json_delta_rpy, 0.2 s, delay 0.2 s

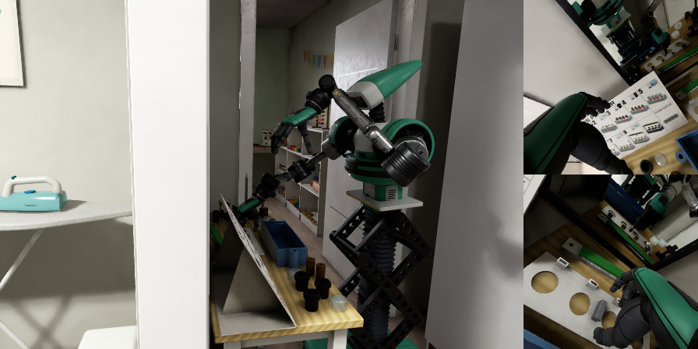R 527 -108 53, 0 0 -100, 100 -2 0, 42, tips 15 8 124, 15 86 125, 6 44 74, -10 40 66, -21 39 60. L 456 232 424, 0 0 -100, -100 0 0, 96, tips 15 12 123, 21 -106 124, 4 -106 125, -13 -107 122, -28 -104 102. Base. Camera 826 1310 549, -24 -95 -18, -97 24 3

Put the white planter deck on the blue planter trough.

{"right": {"position": {"x": 0.2, "y": -0.1, "z": -11.4}, "rotation": {"roll": 0.0, "pitch": 0.0, "yaw": -0.5}, "grip": 0.40, "thumb": {"thumb_x": 0.0, "thumb_y": 5.1, "thumb_z": 0.0}, "index": {"index_x": 0.0, "index_y": -5.2, "index_z": 0.0}}}
